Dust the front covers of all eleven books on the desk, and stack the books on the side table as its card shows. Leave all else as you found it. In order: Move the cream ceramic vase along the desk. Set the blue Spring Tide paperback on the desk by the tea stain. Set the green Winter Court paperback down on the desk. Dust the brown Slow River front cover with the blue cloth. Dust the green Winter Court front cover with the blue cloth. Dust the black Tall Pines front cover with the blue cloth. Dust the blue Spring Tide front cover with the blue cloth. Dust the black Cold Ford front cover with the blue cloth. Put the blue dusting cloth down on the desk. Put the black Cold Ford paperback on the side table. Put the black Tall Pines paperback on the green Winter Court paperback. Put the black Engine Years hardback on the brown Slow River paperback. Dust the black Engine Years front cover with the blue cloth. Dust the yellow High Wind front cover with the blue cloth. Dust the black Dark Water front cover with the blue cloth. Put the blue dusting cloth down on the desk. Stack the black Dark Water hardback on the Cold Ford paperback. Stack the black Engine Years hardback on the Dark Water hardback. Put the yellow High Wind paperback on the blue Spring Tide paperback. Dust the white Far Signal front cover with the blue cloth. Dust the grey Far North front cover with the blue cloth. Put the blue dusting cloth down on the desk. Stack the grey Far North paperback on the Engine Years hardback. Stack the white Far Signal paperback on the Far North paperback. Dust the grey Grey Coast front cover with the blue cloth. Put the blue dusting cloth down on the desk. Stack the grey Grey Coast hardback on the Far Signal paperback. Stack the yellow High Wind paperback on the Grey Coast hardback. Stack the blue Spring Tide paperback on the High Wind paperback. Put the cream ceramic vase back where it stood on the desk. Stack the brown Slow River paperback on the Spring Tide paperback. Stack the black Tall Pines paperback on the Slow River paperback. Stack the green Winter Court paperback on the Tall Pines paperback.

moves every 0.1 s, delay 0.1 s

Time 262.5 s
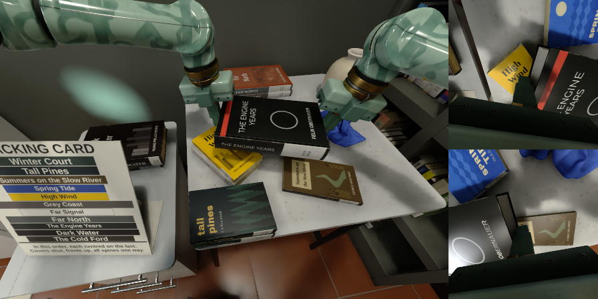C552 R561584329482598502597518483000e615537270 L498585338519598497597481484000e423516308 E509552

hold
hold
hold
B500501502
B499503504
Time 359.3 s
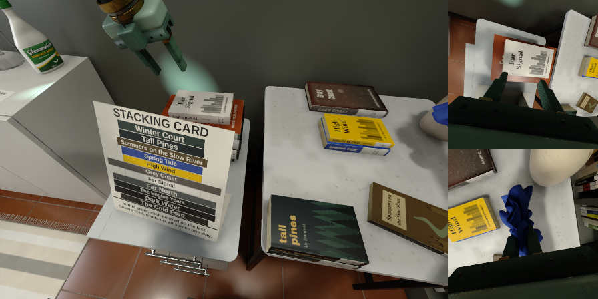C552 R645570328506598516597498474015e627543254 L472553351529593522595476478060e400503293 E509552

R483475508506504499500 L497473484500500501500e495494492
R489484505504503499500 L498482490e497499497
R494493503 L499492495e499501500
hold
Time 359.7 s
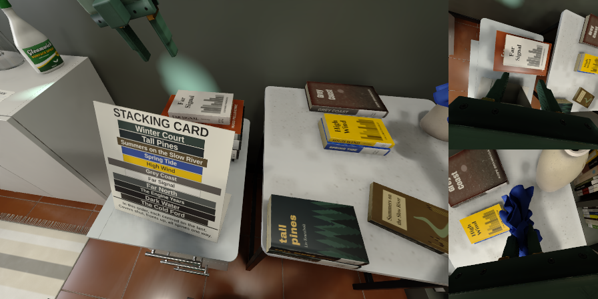C552 R639560331510597524595498469015e628540254 L471543345528593522595477479055e397499289 E509552

R500499499
hold
hold
B500493504
B499481512
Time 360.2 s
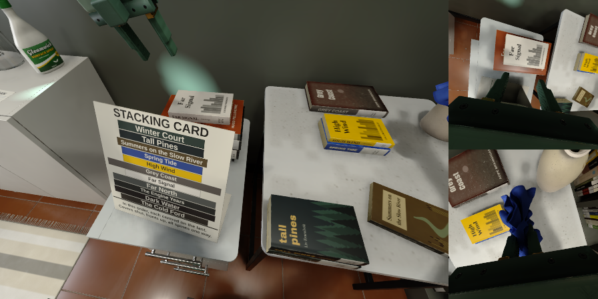C552 R639560331509597524595498469015e628540254 L470543345528593522595477479055e397499289 E509552

B498468521
B498458528
B498452532
B498452532
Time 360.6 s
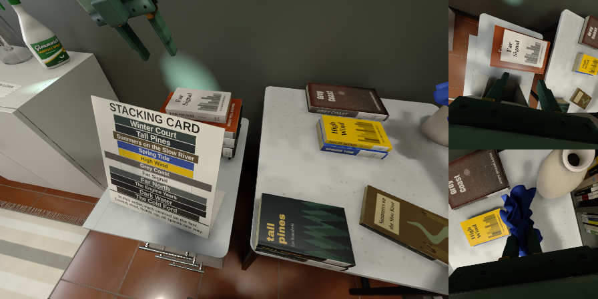C552 R639560331510597524595498469015e628540254 L470543345528593522595477478055e397499289 E509552

B498456529
B498465523
B498478514
B500490506
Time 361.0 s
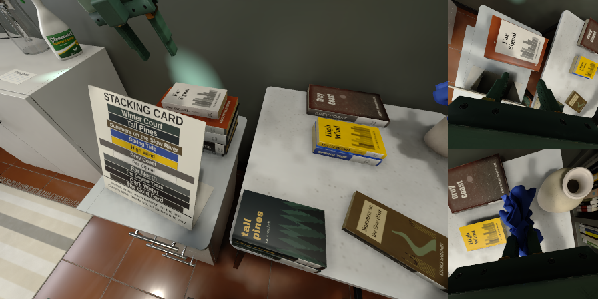C552 R639561331509597524595498469015e627540255 L470543345528594522595477479055e397499288 E509552

B503493504
B506487508
B510478513
B514471517
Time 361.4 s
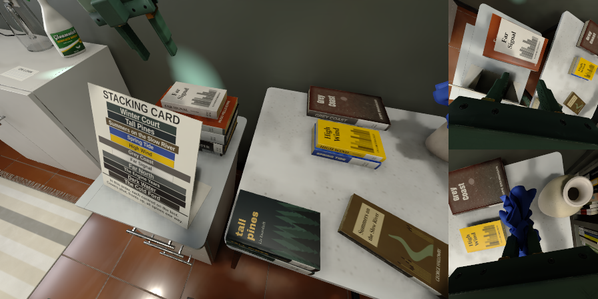C552 R639560331510597524595498469015e628540254 L471543345528593522595477479055e398499289 E509552

B516466520
B518463522
B519461523
B518461523
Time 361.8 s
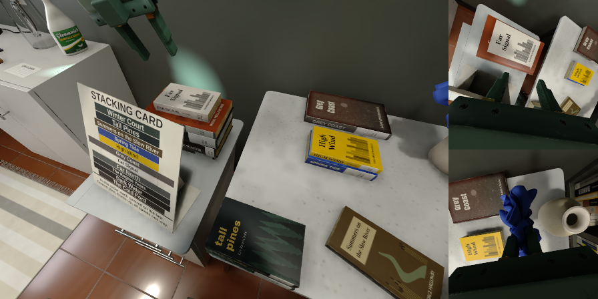C552 R639560331510597524595498469015e628540254 L470543345528593522595477479055e397499289 E509552

B517464522
B515468519
B512473516
B509481511
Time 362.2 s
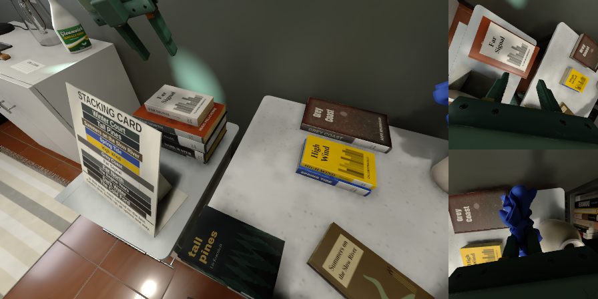C552 R639560331510597524595498469015e627540254 L470543345528593522595477479055e397499289 E509552

R499498499 B505489506
hold
L499499499
hold
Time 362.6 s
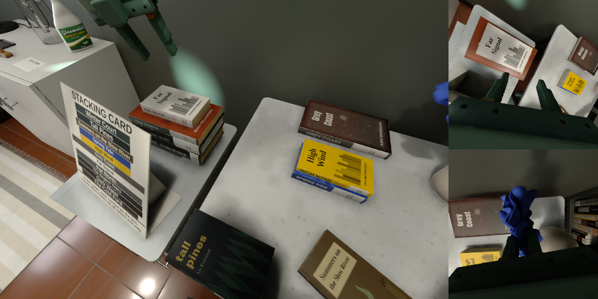C552 R639560332510597524595498469015e627540254 L470543345528594522595477479055e397499289 E509552

R500500500500499500500
hold
hold
hold
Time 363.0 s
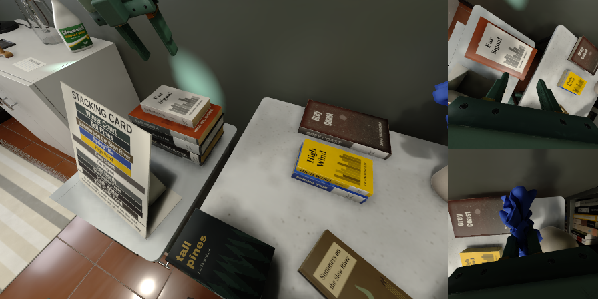C552 R639560332509597524595498469015e628540254 L471543345528593522595477479055e397499289 E509552

R495505502502501499500 L499504495500500500493
R489512505504502499500 L498511490501500501474
R480523509507503498500 L496521482
R473531512510505497500 L495528475501500501481
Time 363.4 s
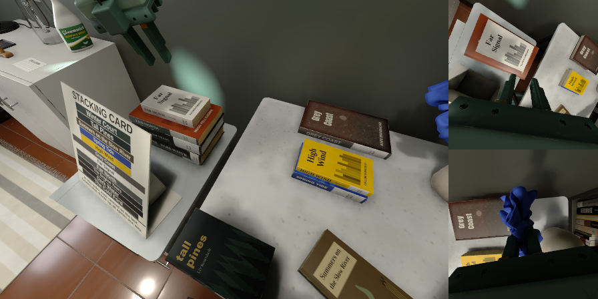C552 R636564333511596527594498467015e628542254 L470546342527594523595478478029e396500288 E509552

R468536514512506497500 L495533472501499501500
R468537514513506497500 L495533472501499502490
R474537512511505498500 L495527476501500501500
R481537509508503499500 L497519482501500501500
